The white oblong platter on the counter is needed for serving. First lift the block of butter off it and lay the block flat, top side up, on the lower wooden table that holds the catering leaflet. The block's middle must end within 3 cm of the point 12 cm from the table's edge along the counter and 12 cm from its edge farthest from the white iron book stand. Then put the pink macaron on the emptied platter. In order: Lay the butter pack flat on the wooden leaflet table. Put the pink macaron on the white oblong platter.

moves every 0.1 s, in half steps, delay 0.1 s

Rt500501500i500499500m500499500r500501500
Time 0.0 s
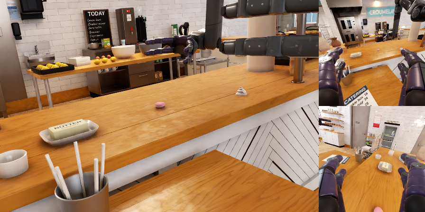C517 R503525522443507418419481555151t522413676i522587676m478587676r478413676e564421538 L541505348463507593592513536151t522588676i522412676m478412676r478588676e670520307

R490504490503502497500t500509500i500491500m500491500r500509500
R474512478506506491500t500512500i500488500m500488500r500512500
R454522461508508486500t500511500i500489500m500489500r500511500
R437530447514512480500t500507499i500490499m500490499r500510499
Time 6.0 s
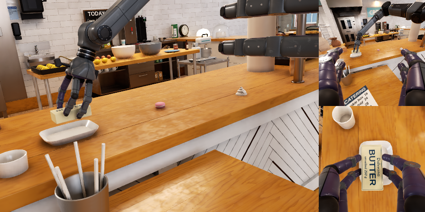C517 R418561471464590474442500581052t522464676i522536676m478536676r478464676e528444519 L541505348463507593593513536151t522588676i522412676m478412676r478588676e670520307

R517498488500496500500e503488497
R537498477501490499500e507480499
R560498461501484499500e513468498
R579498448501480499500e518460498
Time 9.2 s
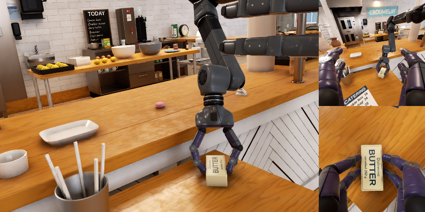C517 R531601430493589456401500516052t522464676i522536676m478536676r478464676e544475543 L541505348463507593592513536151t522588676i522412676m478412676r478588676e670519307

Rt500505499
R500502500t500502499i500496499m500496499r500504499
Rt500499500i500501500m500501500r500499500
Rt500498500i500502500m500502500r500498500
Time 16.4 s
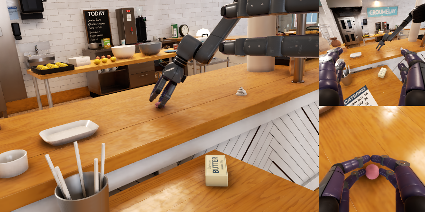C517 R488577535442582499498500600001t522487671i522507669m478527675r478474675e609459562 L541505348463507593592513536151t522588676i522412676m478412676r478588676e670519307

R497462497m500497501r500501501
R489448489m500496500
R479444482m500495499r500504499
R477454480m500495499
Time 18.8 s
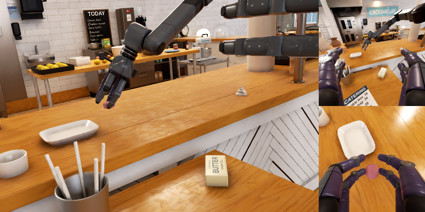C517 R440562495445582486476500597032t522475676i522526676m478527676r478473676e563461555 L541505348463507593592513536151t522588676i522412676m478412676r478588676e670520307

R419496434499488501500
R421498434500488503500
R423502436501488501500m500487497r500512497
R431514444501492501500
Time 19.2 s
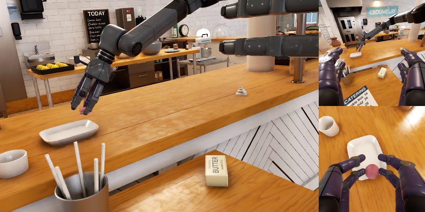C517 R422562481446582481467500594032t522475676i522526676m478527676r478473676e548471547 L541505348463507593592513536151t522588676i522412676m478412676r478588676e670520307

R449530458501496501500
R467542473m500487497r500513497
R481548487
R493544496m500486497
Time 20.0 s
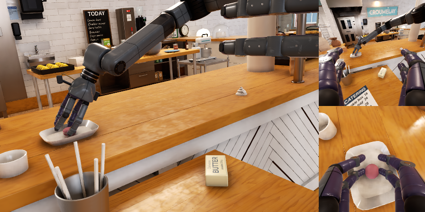C517 R411575472447582479464500593032t522475676i522526676m478527677r478473676e535483534 L541505348463507593592513536151t522588676i522412676m478412676r478588676e670520307

Rm500486495r500515496
hold
Rt500492500i500508500m500494496r500506497
Rt500488500i500512500m500500497r500501497
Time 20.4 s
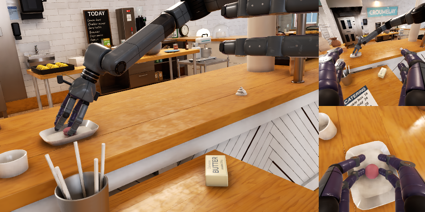C517 R411576472447582479464500593032t522474676i522526676m478527676r478473676e535483534 L541505348463507593592513536151t522588676i522412676m478412676r478588676e670520307

Rm500502497r500499497
Rm500503498r500497498
R500500500m500504500r500496500
Rm500505501r500494501
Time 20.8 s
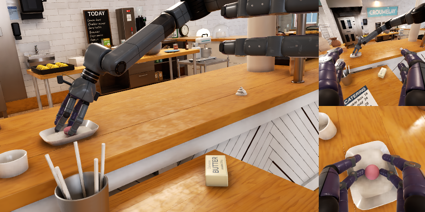C517 R411576472447582479464500593055t522463676i522537676m478530673r478470674e535483534 L541505348463507593592513536151t522588676i522412676m478412676r478588676e670520307

R501488501m500506502r500494502
R503468500m500505502r500495502
R510444504
R523426508m500502501
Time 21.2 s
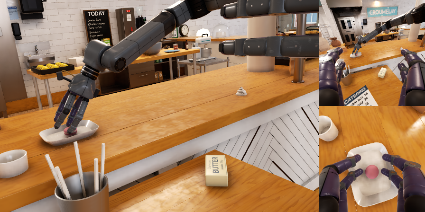C517 R411571472446582479464500593055t522463676i522537676m478536675r478464676e536482535 L541505348463507593592513536151t522588676i522412676m478412676r478588676e670520307

R538420515r500499500
R554422519
R561428523
R561434523
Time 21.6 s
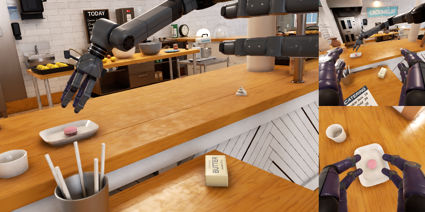C517 R421554475446582479464500593056t522463676i522537676m478537676r478463676e544474543 L541505348463507593593513536151t522588676i522412676m478412676r478588676e670520307

R550446518e546476533
R535460512
R521476507
hold
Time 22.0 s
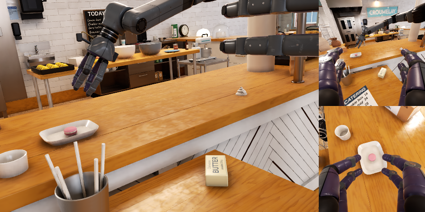C517 R430543479446582479464500593056t522463676i522537676m478537676r478463676e554467551 L541505348463507593592513536151t522588676i522412676m478412676r478588676e670519307

hold
hold
hold
hold
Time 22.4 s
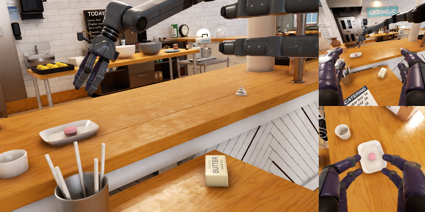C517 R431543479447582479464500593056t522463676i522537676m478537676r478463676e555467551 L541505348463507593592513536151t522588676i522412676m478412676r478588676e670519307

hold
hold
hold
hold
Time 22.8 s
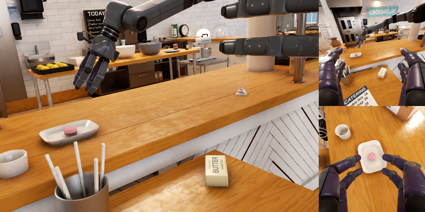C517 R431543479447582479464500593056t522463676i522537676m478537676r478463676e555467551 L541505348463507593592513536151t522588676i522412676m478412676r478588676e670519307

hold
hold
hold
hold
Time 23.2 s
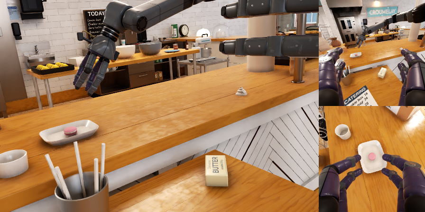C517 R431543479447582479464500593056t522463676i522537676m478537676r478463676e555467551 L541505348463507593592513536151t522588676i522412676m478412676r478588676e670519307

hold
hold
hold
hold
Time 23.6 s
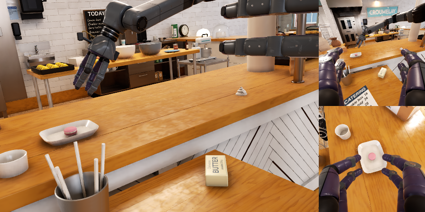C517 R431543479447582479464500593056t522463676i522537676m478537676r478463676e555467551 L541505348463507593592513536151t522588676i522412676m478412676r478588676e670519307

done
